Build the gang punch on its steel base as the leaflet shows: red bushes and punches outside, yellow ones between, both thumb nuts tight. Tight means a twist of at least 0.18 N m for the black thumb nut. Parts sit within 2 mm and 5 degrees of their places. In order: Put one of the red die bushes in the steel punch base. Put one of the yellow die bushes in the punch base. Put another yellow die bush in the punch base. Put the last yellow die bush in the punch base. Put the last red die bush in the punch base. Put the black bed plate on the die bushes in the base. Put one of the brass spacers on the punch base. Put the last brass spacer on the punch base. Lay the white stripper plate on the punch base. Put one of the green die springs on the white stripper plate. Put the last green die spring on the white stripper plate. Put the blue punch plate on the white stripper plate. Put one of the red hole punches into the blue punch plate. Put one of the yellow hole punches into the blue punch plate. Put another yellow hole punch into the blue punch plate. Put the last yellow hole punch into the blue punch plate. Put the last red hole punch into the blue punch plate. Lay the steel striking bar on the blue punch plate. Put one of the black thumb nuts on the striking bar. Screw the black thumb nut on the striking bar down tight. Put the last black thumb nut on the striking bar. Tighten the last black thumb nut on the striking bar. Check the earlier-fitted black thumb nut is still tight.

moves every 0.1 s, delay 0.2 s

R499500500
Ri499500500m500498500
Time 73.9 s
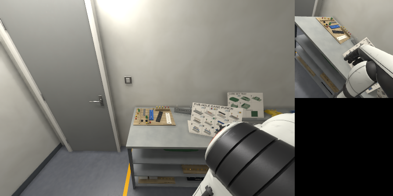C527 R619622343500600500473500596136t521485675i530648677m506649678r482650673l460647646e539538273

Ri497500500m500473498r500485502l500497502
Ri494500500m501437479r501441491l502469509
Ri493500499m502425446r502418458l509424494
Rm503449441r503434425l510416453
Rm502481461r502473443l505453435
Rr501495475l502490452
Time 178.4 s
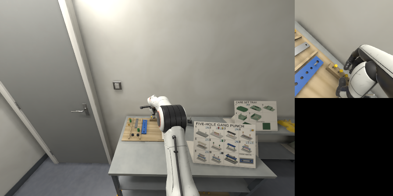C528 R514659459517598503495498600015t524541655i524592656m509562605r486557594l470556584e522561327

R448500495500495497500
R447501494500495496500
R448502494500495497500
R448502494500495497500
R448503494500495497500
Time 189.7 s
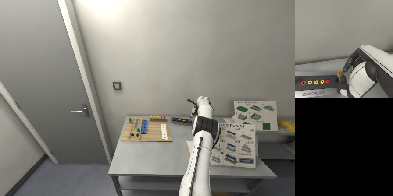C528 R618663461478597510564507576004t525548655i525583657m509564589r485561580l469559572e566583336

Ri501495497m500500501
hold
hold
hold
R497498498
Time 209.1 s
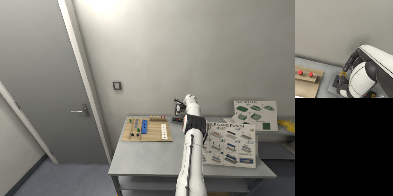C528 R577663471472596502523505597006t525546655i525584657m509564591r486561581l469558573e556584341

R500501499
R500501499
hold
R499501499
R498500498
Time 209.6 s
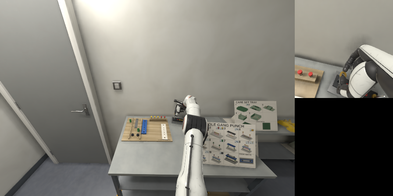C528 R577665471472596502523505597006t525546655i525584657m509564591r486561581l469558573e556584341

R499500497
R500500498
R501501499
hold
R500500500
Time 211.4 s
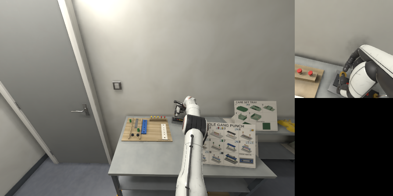C528 R577667471472596502523505597006t525546654i525584657m509564591r486561581l469558573e556584341

R499514499
R499513499
R499513499
R499514499
R499513499
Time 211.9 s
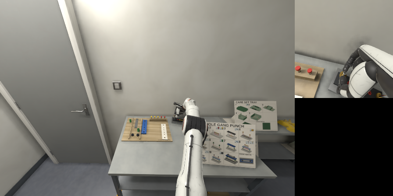C528 R577672471472596502523505597006t524546654i525584657m509564591r486561581l469558573e557586342

R500512499
R499509499
R499505499
hold
hold
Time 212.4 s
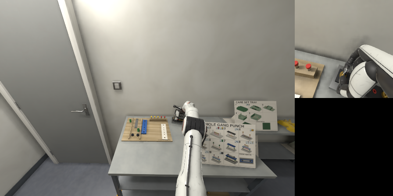C528 R577680471472596502523505597006t524546654i525583657m509564591r486561581l469558573e557589343

hold
Rt500502499i500498499
Rt501500500i500499500
Rt500499500i500501500
Rt500498500i500502500
R500499498t500497500i500504500m500500501r500500501l500500501
Rt500493500i499509500m500499506r500500504l500499502
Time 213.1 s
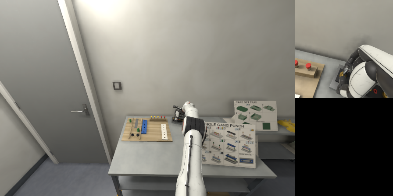C528 R577680471472596502523505597007t525546655i525583657m509564591r486561581l469558573e557589343

Ri499509500m500498510r500497508l501498508
Rm500499510r500498506
Rm500500507r499500504l500500504
R499499499m500500504r500500503l500500502
Rr500500503l500500502
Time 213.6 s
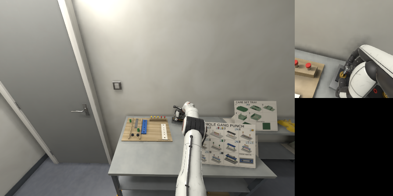C528 R577680471472596502523505597018t524538654i524594657m509562601r486558588l470556580e557589343

Rm500500501
Rr500499502l501500502
Rl501499501
Rr500499502l501499501
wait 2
R500493499t499495500i499505499
R500486499t498493502i498508501
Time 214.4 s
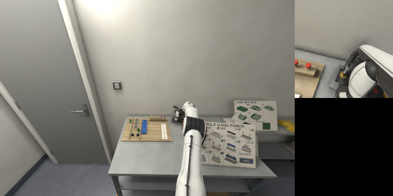C528 R577680471472596502523505597019t524538654i524595657m509562605r486557594l470555584e557589343

R499475499i499506502
R498466498500499500500
R496463495501495499500
R493467491501490499500
R489478487501486499500
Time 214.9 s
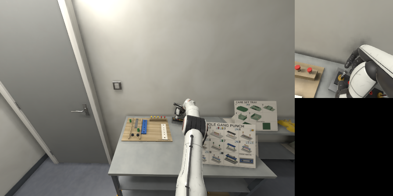C528 R577671471472596503523504597030t523531656i523602658m509562605r486557594l470555584e556585341

R487488485502483498500
R486495485502483498500
R487496485502483498500
R487497484502482499500
R487498484502482499500
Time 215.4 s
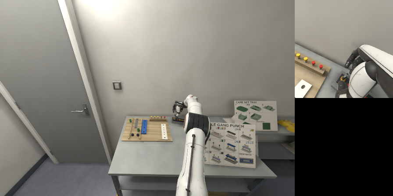C528 R572661465476597499497500600030t523531656i523602658m509562605r486557594l470555584e556579338

R487498484502482499500
R487498484501482498500
R487499484501483498500
R486499484501483499500
R486499484501482499500
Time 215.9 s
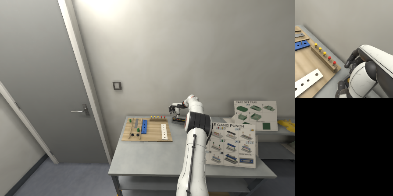C528 R565660457482598496464497593030t523531656i523602658m509562605r486557594l470555584e556576336

R487499484502482499500
R487499484502483498500
R487500484501483498500
R486500484501482498500
R486501485501482498500
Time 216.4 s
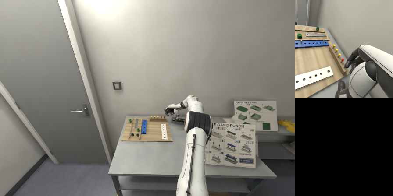C528 R558659449487599496436495577030t523531656i523602658m509562605r486557594l470555584e555575335

R486500484501482498500
R486501484501482499500
R487501484501483499500
R487502484501483498500
R486502484501482498500
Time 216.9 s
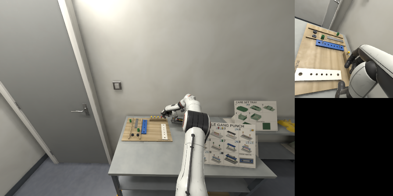C528 R551660441493600497414496551030t523531656i523602658m509562605r486557594l470555584e553574336

R486504484501482498500
R487506483501483498500
R488510484501484498500
R490524488501488498500
R494537493500493499500
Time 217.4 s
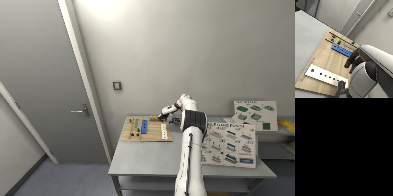C528 R545662433498600500402499520030t523531656i523602658m509562605r486557594l470555584e550573335

R498536497499497500500
R500526498
R500514498
hold
hold
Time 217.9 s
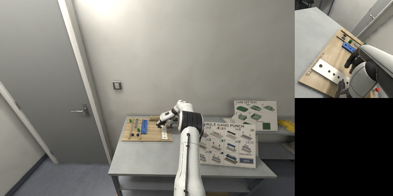C528 R542677430500600500400500507030t523531656i523602658m509562605r486557594l470555584e549577339

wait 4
R500499499
hold
hold
R500505500
R500510500
R500512500
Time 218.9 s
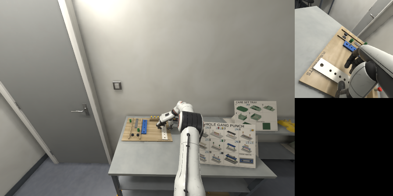C528 R542679430500600500400500507030t523531656i523602658m509562605r486557594l470555584e549578339

R500509499
R500508499
R500506499
R500504499
R500503499
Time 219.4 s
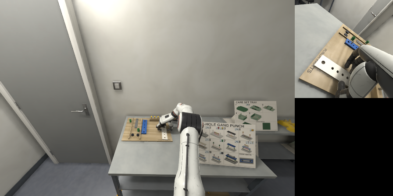C528 R542684430500600500400500507030t523531656i523602658m509562605r486557594l470555584e549580341

R500504499
R500505499
hold
Ri499501501
hold
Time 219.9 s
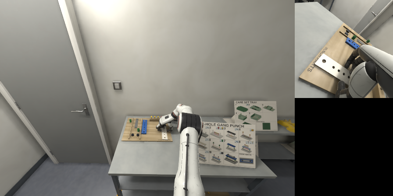C528 R542686430500600500400500507029t523531656i523602657m509562605r486557594l470555584e550581342

hold
Rt501503499i500498500
Rt502505498i501495499
hold
Rt500498501i500499500
Rt500505499i501493498m500500498r500500498l500500499
Rt500513497i502486495m500500495r500500496l501500496
R500502498t501519494i503481493r500500496
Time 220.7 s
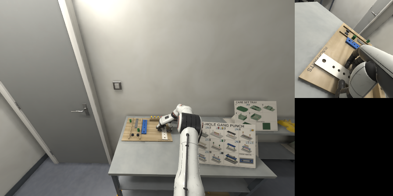C528 R542687430500600500400500507026t524534655i524599656m509562605r486557594l470555584e550582342

Rm500500495r500500496l501501496
Rt502520493i503480493m500500496r500500496l501501496
Rm500500496r500501496
Rm500500496r500501496l500501497
Rm500500496r500501496l500501497
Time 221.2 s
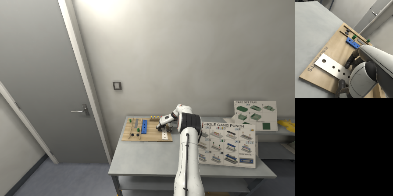C528 R542687430500600500400500507024t523535655i524597656m509562598r486557588l470556579e550581341

Rm500500496r499501496l500501497
Rm500501496r499501497l500501497
hold
Rm500501498r500502498l500501499
hold
